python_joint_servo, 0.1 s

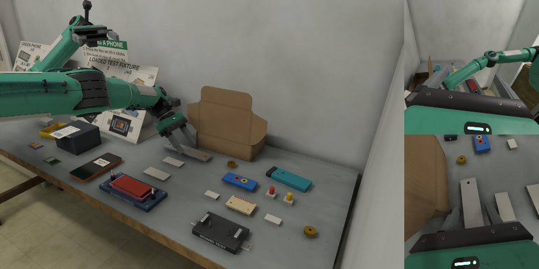R joints 81 -10 -115 33 -113 87 117, 788 -76 29, 25 -61 -75, -93 -38 0, 62. L joints 46 32 -12 96 118 -80 134, 605 175 380, -1 -100 -8, -100 1 -2, 110. Torso joints 618. Camera 317 -842 517, 52 73 -44, 82 -57 1
right.servo_j([1.417, -0.167, -2.011, 0.568, -1.977, 1.516, 2.046])
right.gripper.move(0.062)
left.servo_j([0.811, 0.550, -0.212, 1.670, 2.060, -1.401, 2.345])
left.gripper.move(0.110)
torso.move(0.618)

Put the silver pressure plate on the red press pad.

right.servo_j([1.416, -0.166, -2.012, 0.568, -1.978, 1.512, 2.045])
